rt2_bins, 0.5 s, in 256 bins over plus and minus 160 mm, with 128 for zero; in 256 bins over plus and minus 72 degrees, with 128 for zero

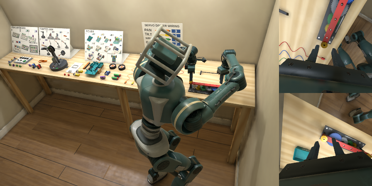R 539 45 114, -1 -1 -100, -98 19 1, 42. L 388 214 115, 0 0 -100, -63 -78 0, 42. Base. Camera -378 -743 1067, 26 71 -66, 88 -45 -14

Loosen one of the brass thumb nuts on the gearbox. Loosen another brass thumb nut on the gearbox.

0 132 127 104 128 128 141 169 131 131 101 129 129 136 170 128 128 128
